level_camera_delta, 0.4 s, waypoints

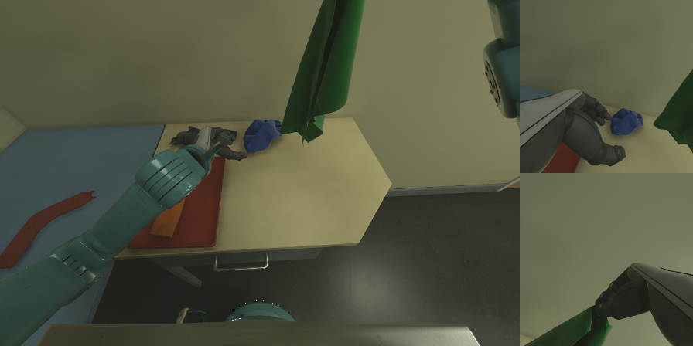R 139 -2 453, 12 86 50, 19 -51 84, 0, tips 15 40 126, 21 48 125, 5 48 124. L -60 332 349, 63 63 45, 55 5 -83, 50, tips 15 -14 124, 21 -79 125, 4 -80 125. Base. Head 0 52. Camera 1361, 0 78 62, 100 0 0

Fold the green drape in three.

R502495507500521500500t504531486i498483492m500494496 L533508495509481486501t500500500i500500500m500500500 B500500500 E500500
